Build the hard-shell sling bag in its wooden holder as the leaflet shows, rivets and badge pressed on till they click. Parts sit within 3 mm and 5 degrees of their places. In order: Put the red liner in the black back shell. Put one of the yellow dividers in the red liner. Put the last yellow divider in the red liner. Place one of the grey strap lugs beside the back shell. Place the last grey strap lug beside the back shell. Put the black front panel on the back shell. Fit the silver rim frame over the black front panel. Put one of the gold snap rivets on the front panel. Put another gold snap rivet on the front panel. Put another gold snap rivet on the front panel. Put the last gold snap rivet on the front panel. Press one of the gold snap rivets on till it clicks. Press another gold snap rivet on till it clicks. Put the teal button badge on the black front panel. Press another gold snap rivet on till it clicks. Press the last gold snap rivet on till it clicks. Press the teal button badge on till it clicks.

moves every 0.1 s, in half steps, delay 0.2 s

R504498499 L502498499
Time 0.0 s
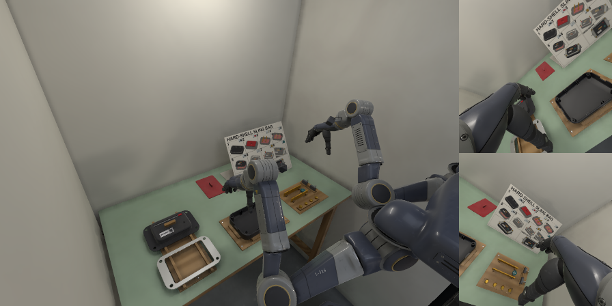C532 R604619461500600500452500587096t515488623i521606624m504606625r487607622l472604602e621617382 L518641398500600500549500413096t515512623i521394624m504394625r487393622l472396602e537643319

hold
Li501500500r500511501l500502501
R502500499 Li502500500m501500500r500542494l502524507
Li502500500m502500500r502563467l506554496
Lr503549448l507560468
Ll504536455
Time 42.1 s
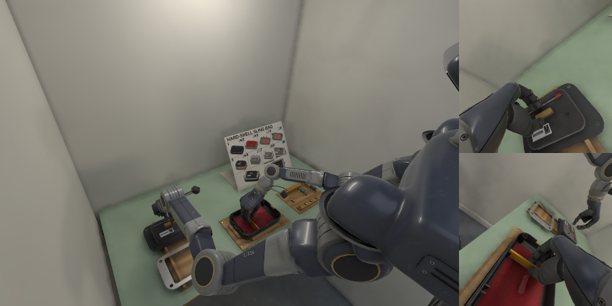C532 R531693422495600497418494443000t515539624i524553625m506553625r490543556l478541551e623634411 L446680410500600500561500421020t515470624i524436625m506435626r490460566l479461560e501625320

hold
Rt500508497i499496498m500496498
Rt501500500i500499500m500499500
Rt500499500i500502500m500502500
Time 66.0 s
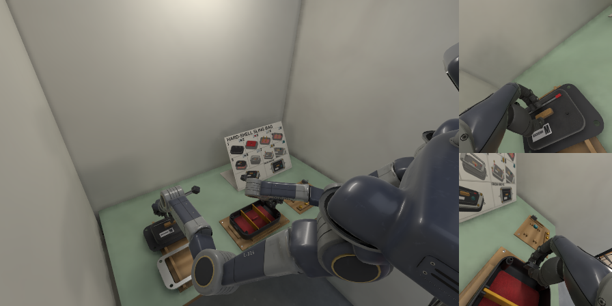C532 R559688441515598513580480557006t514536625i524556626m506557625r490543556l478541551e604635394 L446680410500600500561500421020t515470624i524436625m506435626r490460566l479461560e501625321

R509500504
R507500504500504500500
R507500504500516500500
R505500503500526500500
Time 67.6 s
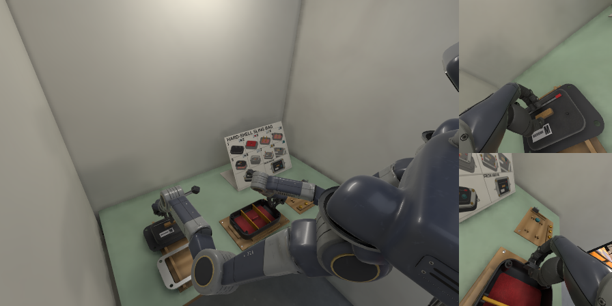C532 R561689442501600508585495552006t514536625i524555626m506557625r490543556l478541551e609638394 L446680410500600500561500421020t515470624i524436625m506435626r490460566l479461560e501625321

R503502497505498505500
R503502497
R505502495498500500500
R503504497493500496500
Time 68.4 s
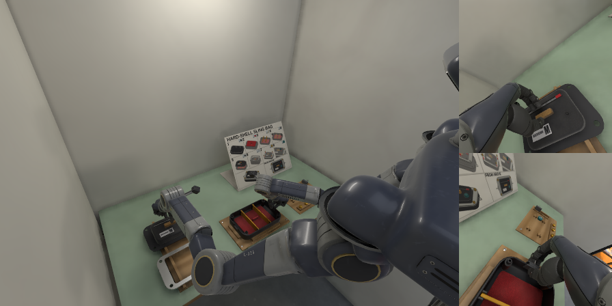C532 R561691441498600508584498554006t515536625i524556626m506557625r490543556l478541551e612641392 L446680410500600500561500421020t515470624i524436625m506435626r490460566l479461560e501625321

R500506500
hold
hold
hold
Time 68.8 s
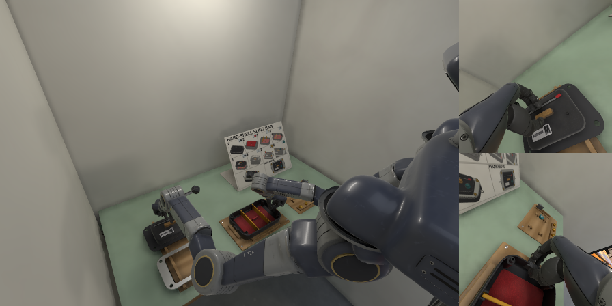C532 R561693442502600502584498555006t515536625i524556626m506557625r490543556l478541551e609638394 L446680410500600500561500421020t515470624i524436625m506435626r490460566l479461560e501625321

Rt503514495i498492497m500495498
Rt501505499i500497499m500498499
Rt500499500i500501500m500501500
Rt500498500i500502500m500502500
Rt500497500i499503500m500503500
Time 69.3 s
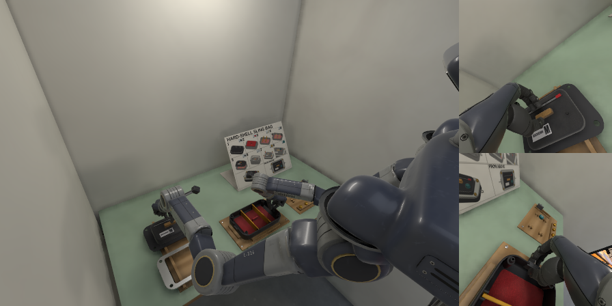C532 R561693442501600502584498555007t515535625i524556627m506557625r490543556l478541551e609638394 L446680410500600500561500421020t515470624i524436625m506435626r490460566l479461560e501625321

Rt500496500i500504500m500504500
Rt500495500i500508499m500506500r500498503l501499504
Rt501497499i500506499m500503500r500497504l500499503
Ri500503499r500498506l501498506
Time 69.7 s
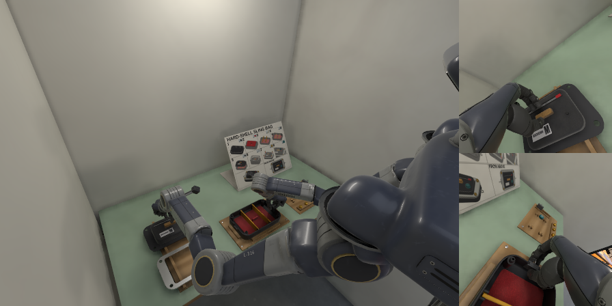C532 R561693442501600502584498555014t514532625i524560627m506561625r490543556l478541551e609638394 L446680410500600500561500421020t515470624i524436625m506435626r490460566l479461560e501625321

Rl500500503
R504498501l500500503
R504486501r500500502l500500502
R502472499r500500502
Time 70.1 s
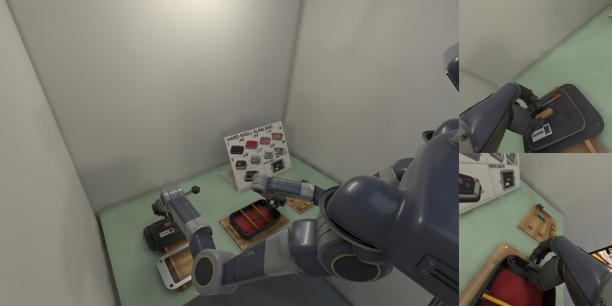C532 R561693442501600502584498555021t515529624i524565625m506564625r490540562l478540557e609638394 L446680410500600500561500421020t515470624i524436625m506435626r490460566l479461560e501625321

R502462499r500500502
R505456503r500500502l501500501
R524452520
R548454542
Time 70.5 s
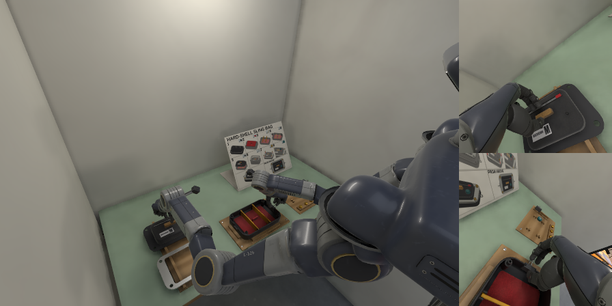C532 R561688442501600502584498555021t515529624i524565625m506564625r490540565l478540558e609638394 L446680410500600500561500421020t515470624i524436625m506435626r490460566l479461560e501625321

R574472569
R590490589498498501500
R599498595
R599498595
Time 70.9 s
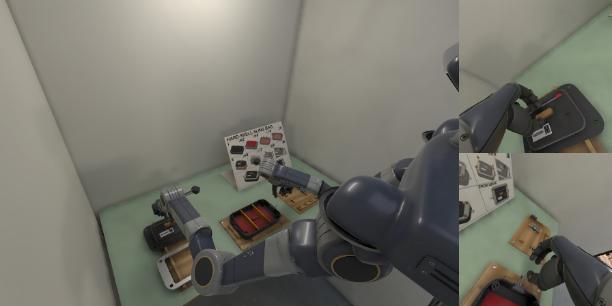C532 R570679451501600502584498555021t515529624i524565625m506564625r490540566l479540559e615640397 L446680410500600500561500421020t515470624i524436625m506435626r490460566l479461560e501625321

R597500595e542498531
R597500595
R597500595500498500500
R595502593
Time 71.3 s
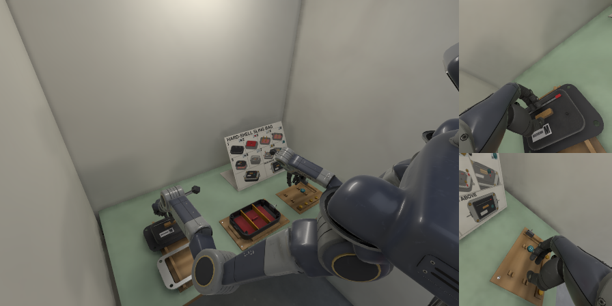C532 R594679474500600500583499555021t515529624i524565625m506564625r490540566l479540559e627640404 L446680410500600500561500421020t515470624i524436625m506435626r490460566l479461560e501625321

R582518579
R562540558
R534550531
R510548509
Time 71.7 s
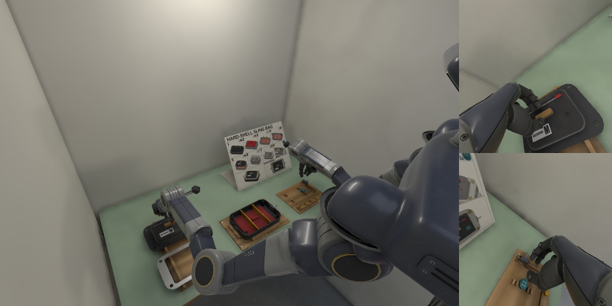C532 R611681491500600500583500556021t515529624i524565625m506564625r490540566l479540559e631638409 L446680410500600500561500421020t515470624i524436625m506435626r490460566l479461560e501625321

R500532500
R499516498
hold
hold
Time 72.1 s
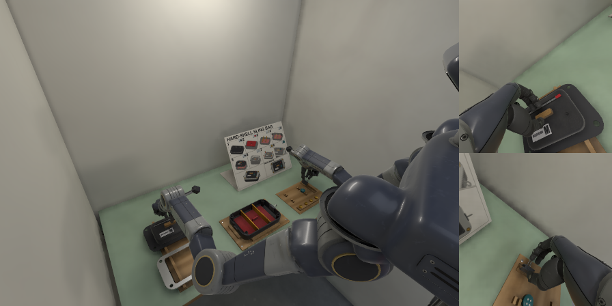C532 R616691496500600500583500556021t515529624i524565625m506564625r490540566l479540559e632637411 L446680410500600500561500421020t515470624i524436625m506435626r490460566l479461560e501625321

R500500498500500502500
hold
hold
hold
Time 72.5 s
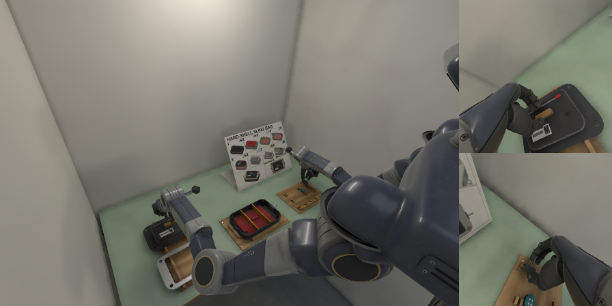C532 R615691496500600500583500556021t515529624i524565625m506564625r490540566l479540559e632637410 L446680410500600500561500421020t515470624i524436625m506435626r490460566l479461560e501625321

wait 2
R503508497m500502500
R503518495
R503520495m500501500
R503514497
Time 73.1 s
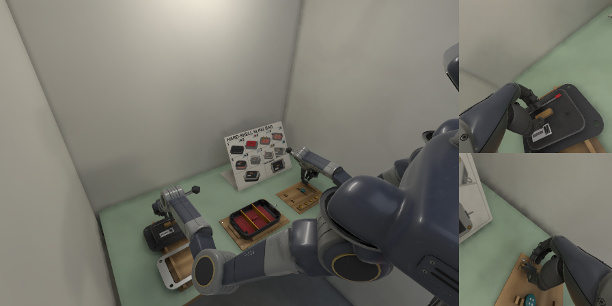C532 R616693495500600500583500556022t515529624i524565625m506565625r490540566l479540559e632638410 L446680410500600500561500421020t515470624i524436625m506435626r490460566l479461560e501625321

R502508499
R500502498
hold
hold
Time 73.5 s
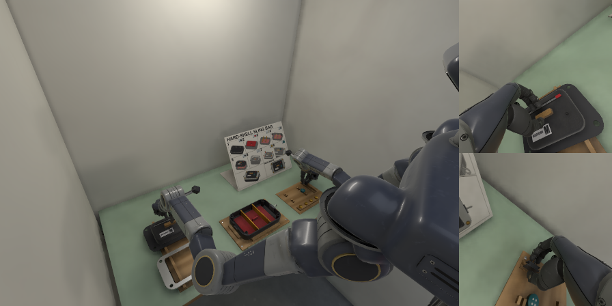C532 R616696495500600500583500556022t515529624i524565625m506565625r490540566l479540559e631638410 L446680410500600500561500421020t515470624i524436625m506435626r490460566l479461560e501625321

hold
Rt500504500i500495500m500495500
hold
Ri500495500m500495500
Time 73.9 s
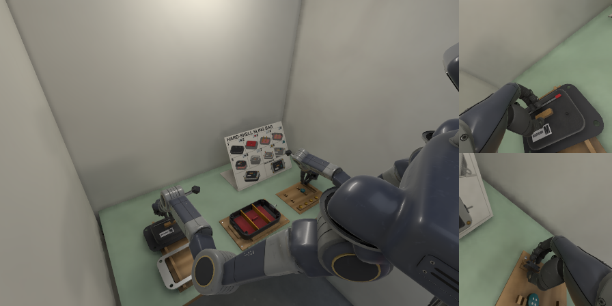C532 R616696495500600500583500556020t515530624i524564625m506564625r490540566l479540559e631638410 L446680410500600500561500421020t515470624i524436625m506435626r490460566l479461560e501625321

Rt500503500i500495500m500495500
Rt500503500i500495500m500495500
Rt500503500i500494500m500495500
Rt500501500i499498499m500498499
